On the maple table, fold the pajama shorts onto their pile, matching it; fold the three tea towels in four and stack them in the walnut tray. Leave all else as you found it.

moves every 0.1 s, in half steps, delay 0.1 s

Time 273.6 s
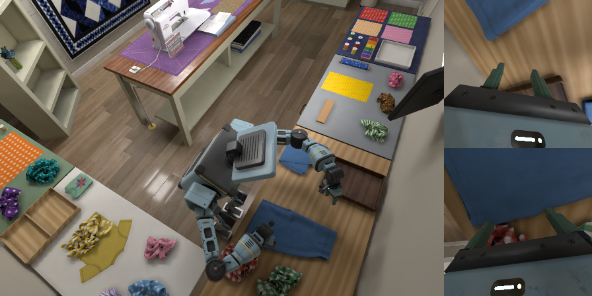C555 R531883342500600500592500460110e468820297 L631853394510596475471527592056e592813477

R516498499500502500494 L467514495505486505500
R520496499500502500500 L457520495507482507500
R524496496500504500494 L446524492507480507504
R528496498 L440526491507478509500
R530498497500504500494 L434528490507476509500
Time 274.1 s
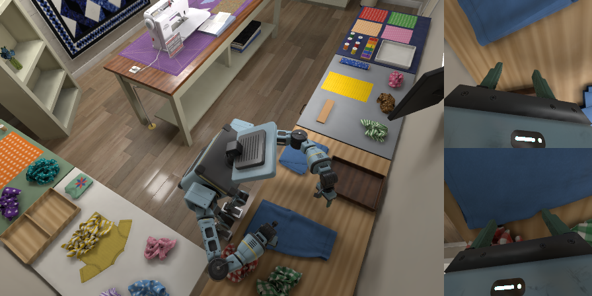C555 R536882342500600500590500457094e473820298 L619858393508598481456520587063e592815476

R532498497500504500500 L432530491509474509500
R532496497500504500494 L430532491509474509505e497504480
R532496497500504500500 L429532489509474509500
R532496495500504500495 L431532489509474509500
R532496497 L434534490509474509500
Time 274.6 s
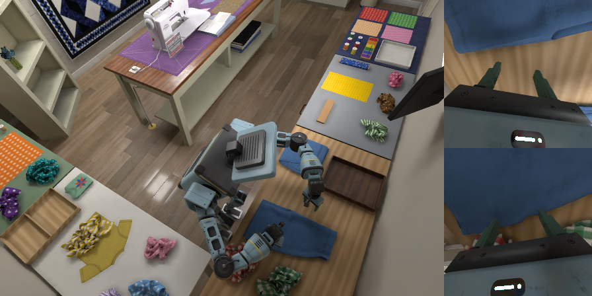C555 R545881341500600500589500454078e480820300 L601866390504600491435509575068e591817471

R530496497500504500496 L438534492509474507503
R526498498 L446532492509476505500
R522498499 L454532491507480503500
R518498499 L464528492504484501500
R514500498500502500500 L473526494502486502500
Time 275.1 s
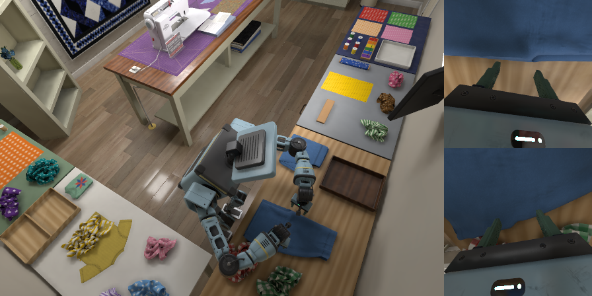C555 R551881340500600500588500452073e484820302 L587875388501600499421501561071e590821466

R510504498 L481528497500488502500
R508510501 L487528496500492500500e497512496
R506518501 L491528495500494500500e497510494
R506526501 L491528497500494500500e497512496
R506528499 L494528499500492500500e498514498
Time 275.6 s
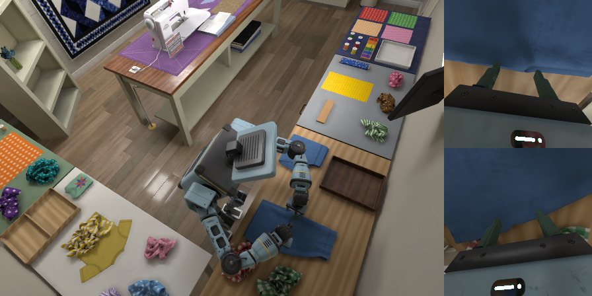C555 R554883340499600500587500452073e487822303 L582883386500600500415500552071e589825463

R504526499 L494524499500494500500e497514496
R502520500 L496518499500496500500e500506498
R502514502 L498512498e500504498
hold
R500502500 L500502500
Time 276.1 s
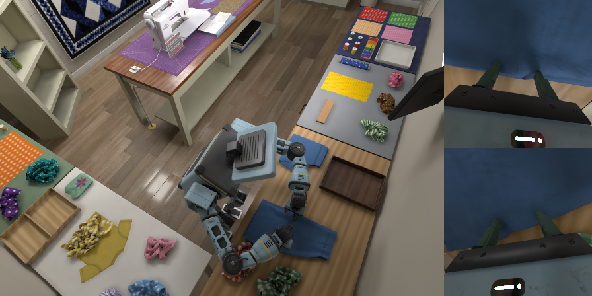C555 R555889340499600500587500452073e488824304 L581888386500600500413500549071e588827463

hold
hold
R500506500 L500506500
R500514500 L500514500
R500518500 L500518500
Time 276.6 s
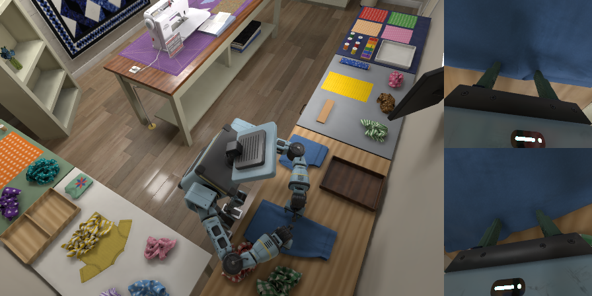C555 R555890340500600500587500452073e488825304 L581889386500600500413500549071e588828463

R500516500 L500516500
R500510500500500500497 L500510500
R500504500500500500508
hold
hold
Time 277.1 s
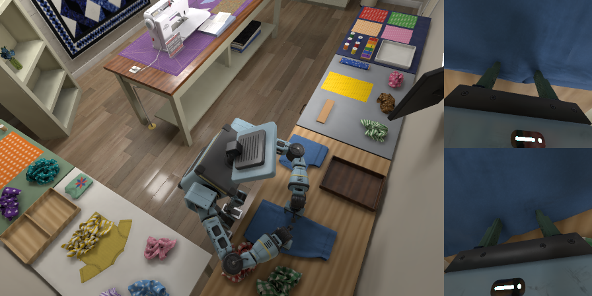C555 R555892340500600500588500452071e488826304 L581891386500600500413500549071e588829463

hold
hold
R502504500
R502506500 L500506500
hold
R500508500 L500508500
Re500498500
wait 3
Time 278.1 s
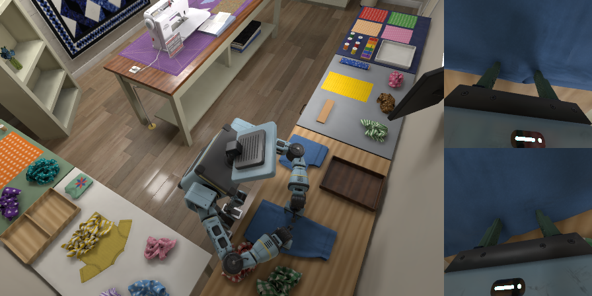C555 R555892340500600500588500452071e488825304 L581891386501600500413501549071e588829462

R500508500502500500490 L500508502500500502490
R500508500502500500490 L500508502500500502490
hold
hold
R502508500500500500490 L500508500502498500492
R502508500500500500490
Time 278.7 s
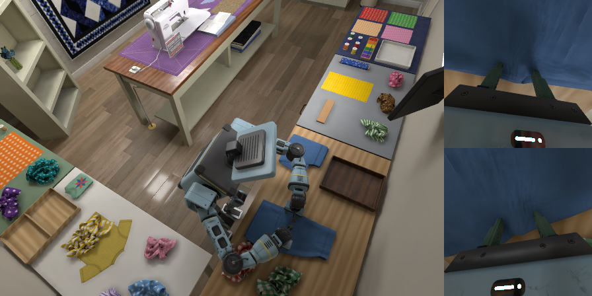C555 R555892340500600500588500452057e488825304 L581891386500600500412501548061e588830463

hold
R500508498500500500503
R500508498500500500493 L502508502500500502490
R500508498500500500490 L502508502500500502490
L500508502500500500503
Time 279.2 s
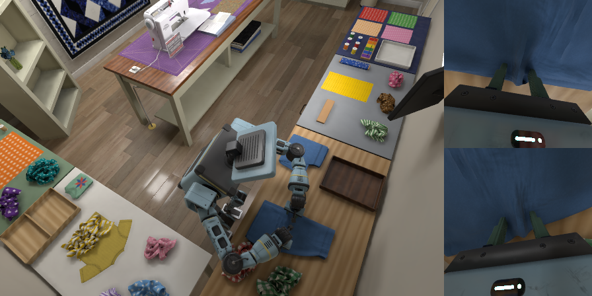C555 R555892340500600500588500452046e488825304 L581891386500600499412500548045e588830463

hold
R500508498500502500491 L500508500502500502490
L502508500502500502490
L502508500500500500490
L500508502
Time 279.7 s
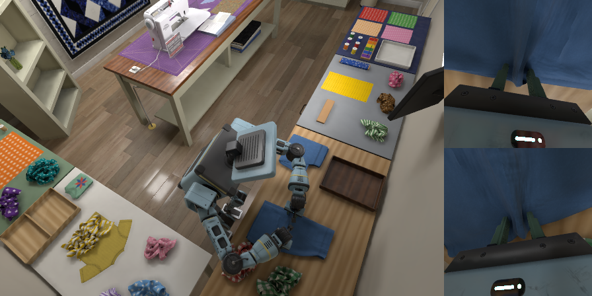C555 R555892340501600500587500451037e487825304 L581891386500600500413500548038e588830463

R500508500498500500492 L500508502502500500491
L500508502502500502500
R498508498500500502500
hold
R500508500500500502490 L500508500500500500492
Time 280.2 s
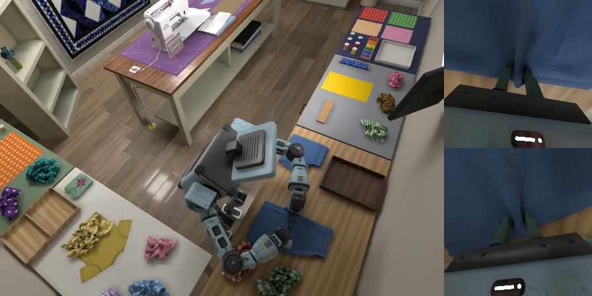C555 R555892340500600500587500452030e488825304 L580891386500600500413500549030e588830463

R500508500500500500490
R500508500500500500492 L502508502502500500490
L502508500502500500490
R498510498500500502492 L502510500500498500493
R498510498500500502492 L502508502500498500493
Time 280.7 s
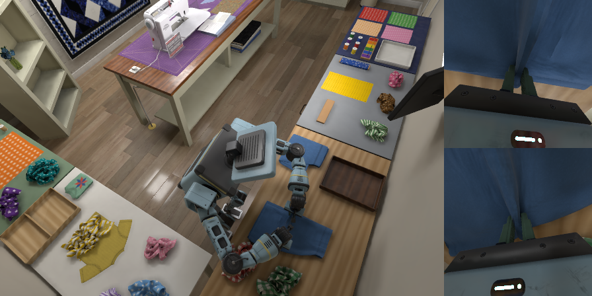C555 R556892340501600500588499452011e488825304 L580891386500600500413500548014e588830463

R498510500500500502494 L502508502500500500493
R498510500500500502494 L502510500502500500495
R498510500500500502495 L502510502502500500495
R498510498 L500508502502500500495
L502510502500500500495
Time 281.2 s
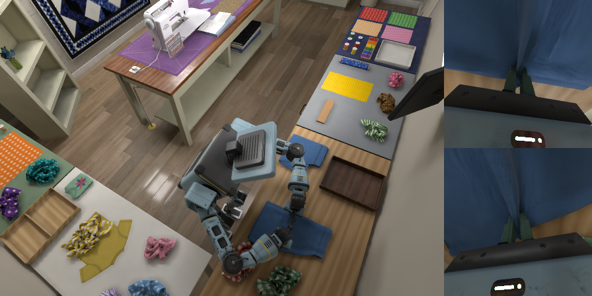C555 R556892340501600500588499452011e488825304 L580891386500600500412500548009e588830463

hold
hold
R498502500 L502502500
R498494500 L500494500
R498480500500500500500 L500478500
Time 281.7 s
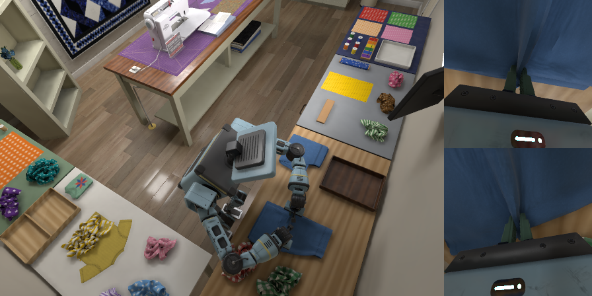C555 R555892340500600500588500452010e488825304 L580891386500600500412500548009e588829463

R500464500500500498500 L500462500500500498500
R500452500497500496500 L500452500499500496500
R500448500 L500448500
R500446500498500498500 L500446500498500498500e504466501
R500446500500500498500e495470497 L500448498498500498500
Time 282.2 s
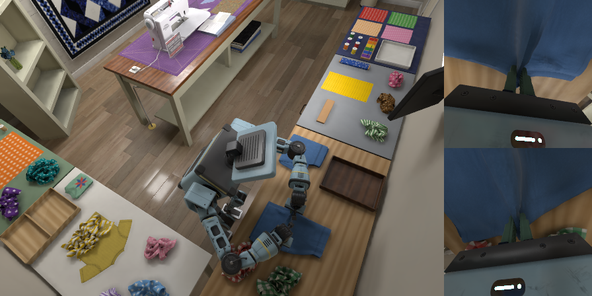C555 R555881340502600499588497452009e487821303 L580880386502600499413502548008e589825463

R500452500499500496500 L500450498499500496500
R500458500 L500456498
R500470502498500498500 L500470498
R500480502 L500480500498500500500
R500490502
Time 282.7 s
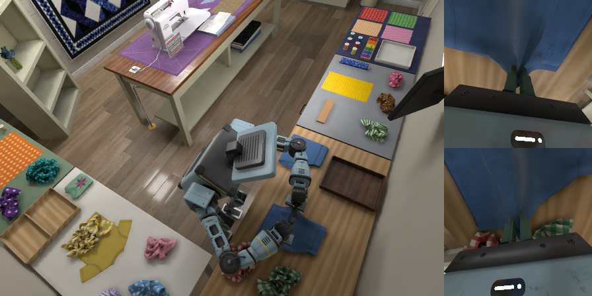C555 R555870340505600497587495452009e486815303 L580869385504600498413505548008e589818463

R500496500
hold
L500500500
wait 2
R503498504 L503496504500500498500
R505494507500500498500 L505494507
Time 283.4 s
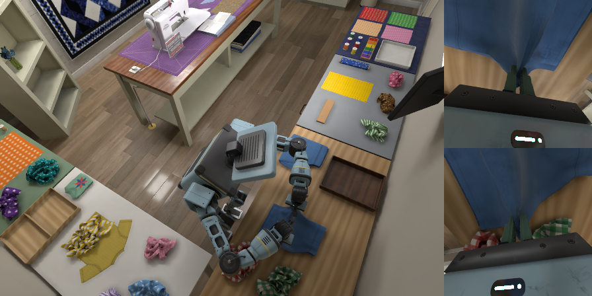C555 R556869341505600497587495452009e486814303 L581868386505600497413505548008e589817464

R512486512 L510488513500500498500
R515482518497500496500 L515484518498500498500
R520478523497500496500 L520478523497500496500
R523474529497500494500 L523474529497500494500
R525470530497500494500 L525472532497500494500
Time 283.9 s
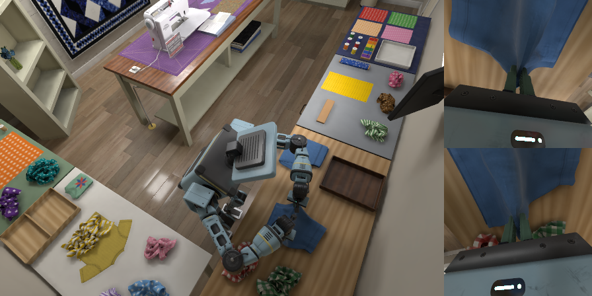C555 R560864346508600496587491452009e491812305 L585863391508600495413509548008e591815470

R528468534497500494500 L528470534497500494500
R530466536497500494500 L530468534497500494500e506478540
R528466536497500494500 L530468534497500494500
R528466534497500492500 L528468534497500494500
R528468534497500492500 L528468534497498494500
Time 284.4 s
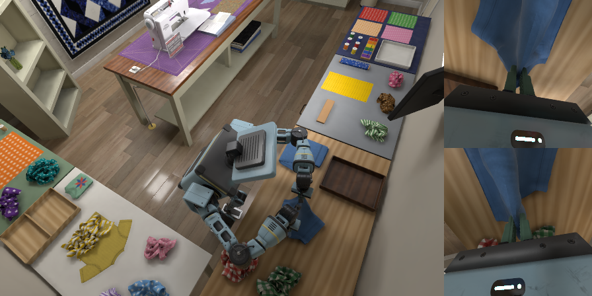C555 R567856354512599493587486452009e498808310 L592856399512599493414514548008e593811479

R527470532497500494500 L527470532497500494500
R525472528497500494500e524476523 L525474528499500494500
R520476525 L520476525499500494500
R515480520499500496500 L516480522
R512486514499500496500 L512486514498500498500
